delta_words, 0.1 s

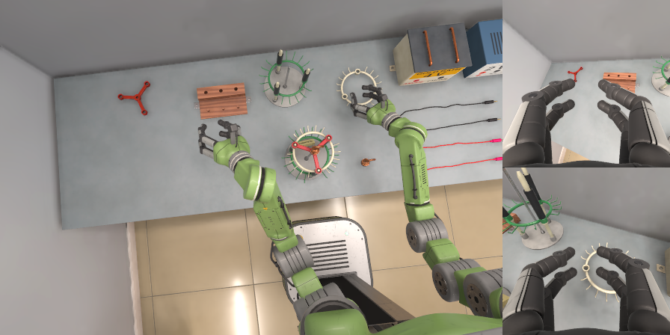R 358 1218 384, -44 56 71, 85 0 53, 31, tips 18 -24 147, 18 23 147, -18 23 147, -18 -23 147. L -123 957 203, -50 61 62, 87 38 32, 34, tips 18 25 147, 18 -25 147, -18 -26 146, -18 27 146. Base. Camera 1345, -2 99 11, 100 2 0

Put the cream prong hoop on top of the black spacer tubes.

R left 16 down 35 away 20 tipaway 0 open 1t500500500i500500500m500500500r500500500 L right 0 close 1i500500500m500500500r500500500 B500500500
